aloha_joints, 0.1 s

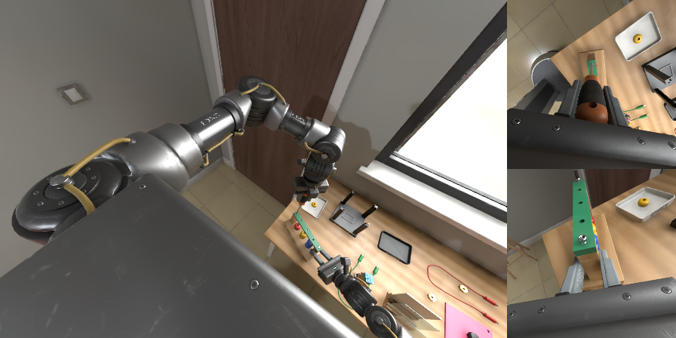R joints 14 32 -67 83 -5 3 -154, 414 -72 73, 43 77 -47, 87 -49 0, 24. L joints 86 9 -108 91 -71 -4 31, 495 73 265, -1 -1 -100, 63 -78 0, 32. Torso joints 941. Base. Camera 111 44 870, 50 36 -78, 59 -81 0
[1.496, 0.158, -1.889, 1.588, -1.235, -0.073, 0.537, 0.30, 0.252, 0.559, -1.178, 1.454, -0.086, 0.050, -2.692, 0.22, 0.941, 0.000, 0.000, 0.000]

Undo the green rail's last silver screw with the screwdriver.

[1.483, 0.154, -1.880, 1.578, -1.252, -0.086, 1.108, 0.00, 0.254, 0.558, -1.179, 1.451, -0.087, 0.050, -2.693, 0.16, 0.942, 0.000, 0.000, 0.000]
